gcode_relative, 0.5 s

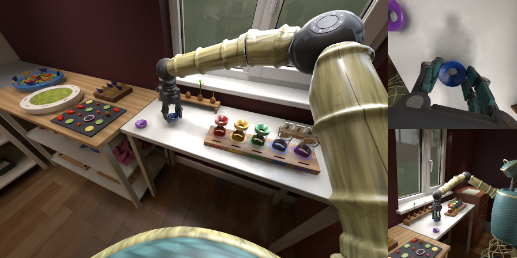R 699 264 846, 0 0 -100, 77 -64 0, 55. Base. Camera 132 20 1298, 73 17 -67, 23 -97 0

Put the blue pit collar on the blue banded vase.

G91 G1 X-2.9 Y-98.1 Z62.1 A-0.9 B1.2 C0.0 S52.1
